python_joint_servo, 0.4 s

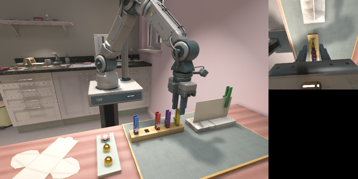R joints -36 34 -11 99 8 48 110, 526 240 114, 0 0 -100, 100 1 0, 37. Torso joints 539. Base. Camera 925 -54 363, -91 25 -33, 27 96 -1
arm.servo_j([-0.620, 0.590, -0.196, 1.727, 0.148, 0.842, 1.915])
arm.gripper.move(0.037)
torso.move(0.539)
base.move(0.000, 0.000, 0.000)

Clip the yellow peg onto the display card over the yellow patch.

arm.servo_j([-0.616, 0.630, -0.189, 1.742, 0.159, 0.789, 1.906])
arm.gripper.move(0.031)
